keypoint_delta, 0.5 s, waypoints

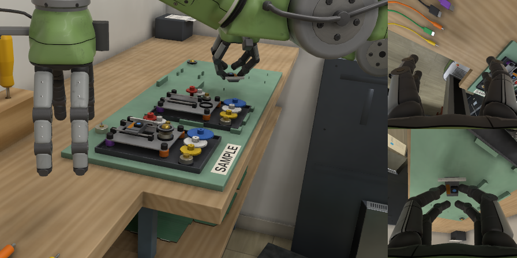R 108 303 1070, -6 94 34, -98 0 -18, 22, tips 18 -19 146, 18 19 147, -18 12 145, -18 -12 145. L -136 232 498, 0 100 0, -15 0 99, 126, tips 18 74 147, 18 -74 147, -18 -74 147, -18 74 147. Base. Camera 374, 2 40 92, 100 -6 0

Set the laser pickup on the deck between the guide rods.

R469487493452501495489501482t500503499i500495499m500499500r500501500 L500500500 B500500500
